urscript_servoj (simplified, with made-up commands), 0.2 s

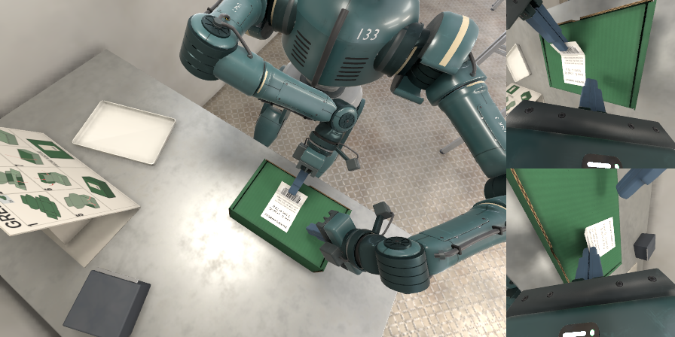R joints 103 -6 -109 111 -119 89 36, 391 75 111, 65 -5 -76, 76 -5 65, 0. L joints 84 46 -82 89 115 -83 19, 471 152 137, -20 -48 -86, 31 80 -52, 0. Torso joints 347. Base. Camera 646 51 670, -41 -15 -90, -47 88 6
right: servoj([1.8010, -0.1125, -1.8962, 1.9322, -2.0796, 1.5551, 0.6220])
right: rq_move(255)
left: servoj([1.4624, 0.8030, -1.4354, 1.5485, 2.0094, -1.4467, 0.3401])
left: rq_move(255)
set_torso([0.347])
set_base([0.000, 0.000, 0.0000])

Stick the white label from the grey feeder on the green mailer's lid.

right: servoj([1.7990, -0.1199, -1.8909, 1.9325, -2.0693, 1.5588, 0.6240])
left: servoj([1.4518, 0.7645, -1.4376, 1.5682, 1.9906, -1.4143, 0.3875])
left: rq_move(254)
